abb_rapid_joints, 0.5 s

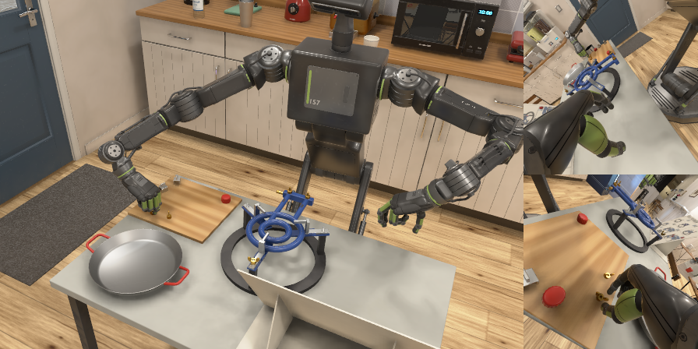R joints 54 47 -47 34 99 -93 -112, 481 -453 37, 0 0 -100, 2 100 0, 8, tips 16 30 124, 16 64 125, 6 43 74, -10 41 66, -21 39 60. L joints 64 72 -69 100 117 -74 -68, 396 298 166, -4 -1 -100, -1 100 -1, 66, tips 15 -6 124, 23 -87 125, 6 -87 125, -10 -40 66, -22 -39 60. Torso joints 417. Base. Camera 1446 280 967, -78 -29 -56, -37 93 3
T_ROB_R: MoveAbsJ [54.5,47.5,-46.8,33.8,99.4,-92.5,-111.8], vmax, fine, tool0;
T_ROB_R: g_MoveTo 8.0;
T_ROB_R: Set_thumb [15.5,30.5,124.3];
T_ROB_R: Set_index [15.5,63.6,125.3];
T_ROB_R: Set_middle [6.2,43.3,74.2];
T_ROB_R: Set_ring [-10.0,40.5,65.7];
T_ROB_R: Set_little [-21.3,38.7,59.5];
T_ROB_L: MoveAbsJ [64.2,72.3,-68.6,99.7,117.4,-74.4,-68.2], vmax, fine, tool0;
T_ROB_L: g_MoveTo 66.3;
T_ROB_L: Set_thumb [15.2,-6.1,124.4];
T_ROB_L: Set_index [23.5,-87.4,125.4];
T_ROB_L: Set_middle [6.4,-87.5,125.0];
T_ROB_L: Set_ring [-10.0,-40.0,65.9];
T_ROB_L: Set_little [-21.6,-39.3,59.6];
Set_torso [416.7];
Set_base [0.0,0.0,0.0];

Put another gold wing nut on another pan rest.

T_ROB_R: MoveAbsJ [54.7,46.5,-46.9,31.8,98.9,-92.2,-112.8], vmax, fine, tool0;
T_ROB_R: g_MoveTo 2.0;
T_ROB_R: Set_thumb [15.2,34.5,123.9];
T_ROB_R: Set_index [15.6,59.3,124.9];
T_ROB_R: Set_middle [6.6,43.5,74.0];
T_ROB_R: Set_ring [-9.9,40.7,65.9];
T_ROB_R: Set_little [-21.4,39.1,59.6];
T_ROB_L: g_MoveTo 66.4;
T_ROB_L: Set_thumb [15.4,-6.2,124.3];
T_ROB_L: Set_index [23.8,-87.8,125.6];
T_ROB_L: Set_middle [6.3,-88.0,125.1];
T_ROB_L: Set_ring [-10.1,-39.9,65.5];
T_ROB_L: Set_little [-20.8,-39.5,59.2];
Set_base [0.0,-0.1,0.0];
